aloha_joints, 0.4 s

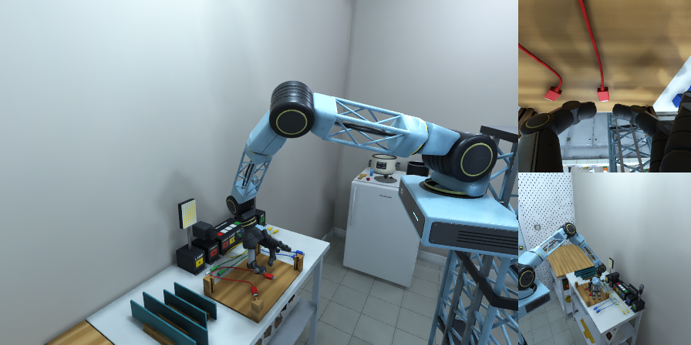R joints -23 71 -34 95 47 59 73, 613 10 49, -43 10 -90, -32 -95 5, 24, tips 0 -25 158, 30 125 157, 0 23 160, -30 123 158. Torso joints 756. Camera 382 921 710, 27 -92 -28, -96 -29 1
[-0.404, 1.247, -0.590, 1.654, 0.822, 1.030, 1.272, 0.16, 0.000, -0.025, 0.158, 0.030, 0.125, 0.157, 0.000, 0.023, 0.160, -0.030, 0.123, 0.158, 0.756]

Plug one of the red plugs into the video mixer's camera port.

[-0.419, 1.263, -0.587, 1.636, 0.792, 1.011, 1.236, 0.16, 0.000, -0.024, 0.158, 0.030, 0.125, 0.157, 0.000, 0.023, 0.160, -0.030, 0.125, 0.157, 0.756]
